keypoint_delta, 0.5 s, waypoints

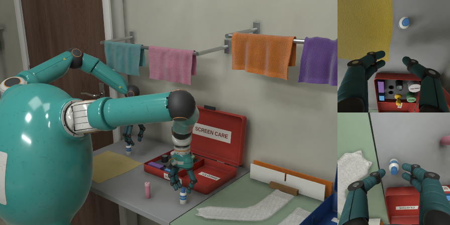R 27 778 1482, 0 100 1, -74 0 67, 36, tips 0 -27 146, 12 26 147, -12 26 147. L -186 746 1909, 0 100 0, 67 0 74, 38, tips 0 28 146, 12 -27 147, -12 -27 147. Base. Camera 846, -1 31 95, 100 4 0

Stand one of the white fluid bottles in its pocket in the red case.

R500526500494500505506500495t500504499i500496499m500497499 L464508564503500503497500497t500500500i500500500m500500500 B500500500
